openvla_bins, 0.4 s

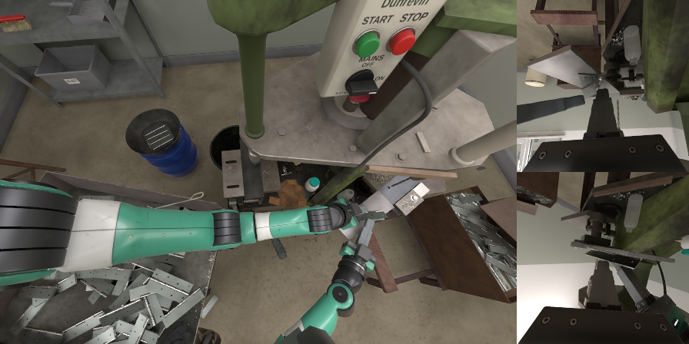R 348 162 586, 59 -63 50, -81 -52 29, 0. L 345 123 614, 80 2 60, -29 -86 42, 0. Base. Camera 1296, 0 -36 -93

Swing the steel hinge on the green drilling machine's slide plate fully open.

128 127 128 128 128 128 0 128 128 128 128 128 128 0 128 128 128
